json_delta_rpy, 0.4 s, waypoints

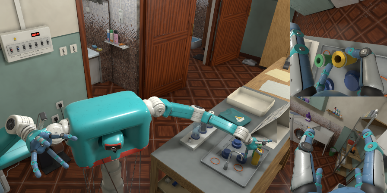R 413 -291 1446, 90 44 -7, 39 -86 -33, 126, tips 0 -73 123, 72 0 123, 0 72 123, -72 0 123. L 360 847 950, 24 67 -70, 94 -34 0, 46, tips 0 29 123, 95 0 110, 0 -31 123, -96 0 109. Base. Camera 1012 -295 1996, -76 39 -52, 45 89 2

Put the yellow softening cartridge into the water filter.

{"right": {"position": {"x": 0.1, "y": -0.1, "z": 0.0}, "middle": {"middle_x": 0.0, "middle_y": -0.1, "middle_z": 0.0}}, "left": {"position": {"x": 0.3, "y": 0.1, "z": -2.3}, "rotation": {"roll": 0.1, "pitch": 0.0, "yaw": 0.0}, "grip": 0.25, "thumb": {"thumb_x": 0.0, "thumb_y": -7.9, "thumb_z": 0.0}, "index": {"index_x": 1.2, "index_y": 0.0, "index_z": -1.0}, "middle": {"middle_x": 0.0, "middle_y": 6.5, "middle_z": 0.0}, "ring": {"ring_x": -0.4, "ring_y": 0.0, "ring_z": -0.1}}, "base": {"forward": 0.0, "left": 0.1, "turn_left": 0.0}}
